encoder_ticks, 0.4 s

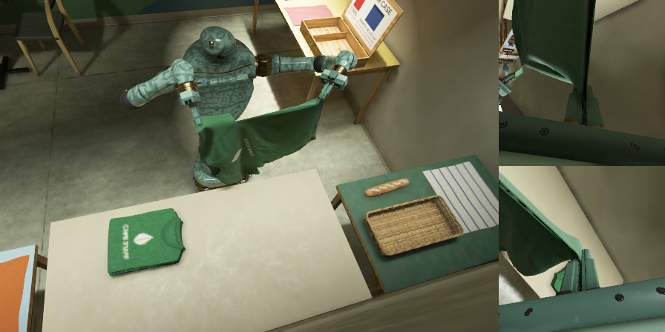R joints 117 45 -60 113 115 -120 -149, 497 -188 1384, 81 12 -58, 58 -34 74, 3. L joints 112 76 -63 89 -75 84 117, 486 361 1401, 60 -72 -35, 80 57 19, 3. Torso joints 357. Base. Camera 1247 -261 2293, -47 20 -86, 27 96 8
3384,2556,1363,3328,3355,686,351,3,3321,2914,1334,3059,1193,3003,3383,3,357,0,0,2048

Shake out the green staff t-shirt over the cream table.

3406,2556,1362,3326,3373,676,359,3,3289,2908,1403,3060,1163,3034,3391,3,342,0,0,2048
